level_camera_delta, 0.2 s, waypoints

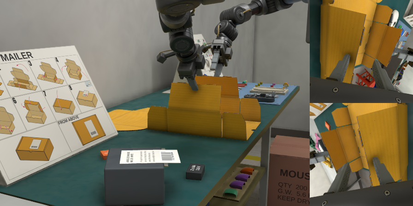R 227 192 1486, -30 71 -64, 30 70 64, 50. L 138 193 1296, 30 71 64, 30 -70 65, 50. Base. Camera 379, 0 20 98, 100 1 0

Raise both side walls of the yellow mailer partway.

R510490500535500483499 L530490450464501517500 B500500500
